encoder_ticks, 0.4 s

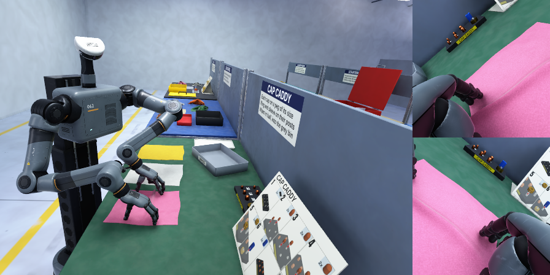R joints 0 26 -16 118 29 -70 -3, 517 -191 16, 2 2 -100, 87 49 3, 96, tips 17 -13 122, 29 104 124, 6 107 125, -18 107 121. L joints 79 27 -107 119 43 -95 149, 423 -18 16, 1 1 -100, -87 -50 -2, 96, tips 17 13 122, 29 -105 124, 6 -107 125, -13 -40 66. Torso joints 667. Base. Camera 1086 -833 665, -40 86 -33, 89 44 6
2050,2347,1863,3390,2373,1255,2018,96,17,-13,122,29,104,124,6,107,125,-18,107,121,2951,2357,831,3399,2542,963,3739,96,17,13,122,29,-105,124,6,-107,125,-13,-40,66,667,0,0,2048

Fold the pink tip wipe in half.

2053,2348,1865,3388,2379,1250,2019,96,17,-8,123,28,99,125,6,102,125,-17,101,121,2950,2358,832,3399,2542,965,3738,88,17,1,124,28,-99,125,6,-101,125,-13,-40,66,667,0,0,2048
